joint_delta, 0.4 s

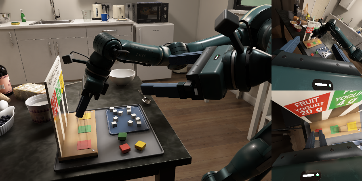R joints 73 3 -50 53 -142 85 29, 684 -61 148, 45 5 -89, 11 -99 0, 15. L joints 35 35 -14 133 -128 66 25, 481 116 316, 74 -63 -22, -60 -78 20, 110. Torso joints 308. Base. Camera 572 501 454, -9 -91 -40, -99 10 -2

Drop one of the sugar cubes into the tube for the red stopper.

R499499499499498499506507
